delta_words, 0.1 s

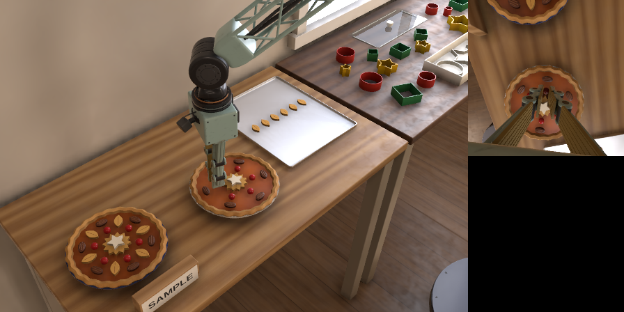R -52 918 937, 1 100 1, -37 0 93, 15. Camera 998, 0 67 74, 100 1 0

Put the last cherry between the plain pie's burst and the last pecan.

R right 0 tipaway 0 close 2
